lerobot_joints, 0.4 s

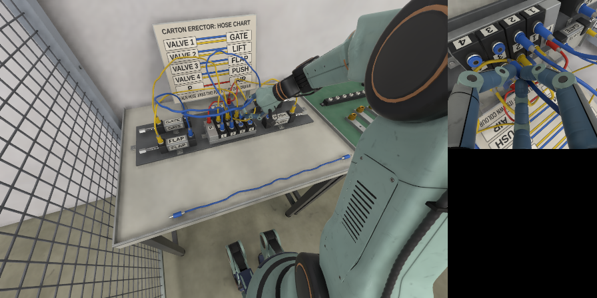R joints 23 10 107 59 55 -109, 505 -34 134, 44 52 -73, 47 56 68, 8, tips 0 -17 147, 9 1 144, -9 4 145. Torso joints 161. Base. Head -17 53. Camera 52 188 553, 58 -18 -80, -29 -96 0
{"j1.pos": 22.8, "j2.pos": 9.8, "j3.pos": 106.7, "j4.pos": 58.9, "j5.pos": 55.1, "j6.pos": -108.9, "grip.pos": 6, "thumb_x.pos": 0.0, "thumb_y.pos": -17.4, "thumb_z.pos": 146.6, "index_x.pos": 9.1, "index_y.pos": 0.7, "index_z.pos": 144.3, "middle_x.pos": -9.3, "middle_y.pos": 4.0, "middle_z.pos": 145.0, "t1.pos": 160.8, "forward.pos": 0.0, "left.pos": 0.0, "turn_left.pos": 0.0, "pan.pos": -17.0, "tilt.pos": 52.9}

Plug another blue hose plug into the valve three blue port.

{"j1.pos": 22.7, "j2.pos": 9.9, "j3.pos": 106.9, "j4.pos": 59.2, "j5.pos": 55.0, "j6.pos": -109.1, "grip.pos": 0, "thumb_x.pos": 0.0, "thumb_y.pos": -17.3, "thumb_z.pos": 146.6, "index_x.pos": -1.3, "index_y.pos": 1.4, "index_z.pos": 139.3, "middle_x.pos": 1.3, "middle_y.pos": 1.5, "middle_z.pos": 139.5, "t1.pos": 160.8, "forward.pos": 0.2, "left.pos": 0.1, "turn_left.pos": 0.0, "pan.pos": -17.0, "tilt.pos": 52.8}
